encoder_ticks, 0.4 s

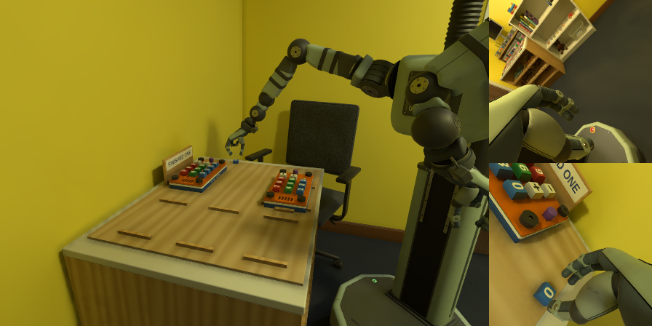R joints 129 50 -34 85 -14 6 -17, 405 -637 57, -1 0 -100, 79 -61 -1, 32, tips 12 17 105, 20 61 105, 5 61 105, -9 34 55. L joints 127 15 34 110 67 -48 129, 358 237 152, 1 0 -100, 86 -51 1, 35, tips 12 -15 104, 20 -63 105, 6 -63 105, -9 -34 56. Torso joints 713. Base. Camera 948 436 433, -45 -83 -33, -88 48 0
3515,2617,1661,3011,1893,2115,1856,32,12,17,105,20,61,105,5,61,105,-9,34,55,3498,2217,2435,3305,2815,1501,3517,35,12,-15,104,20,-63,105,6,-63,105,-9,-34,56,713,0,0,2048

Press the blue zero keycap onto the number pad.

3509,2619,1665,3010,1894,2119,1856,32,12,16,105,20,61,106,5,61,105,-9,34,55,3499,2217,2435,3305,2815,1500,3517,35,12,-15,104,20,-62,105,6,-63,105,-9,-34,56,713,0,0,2048
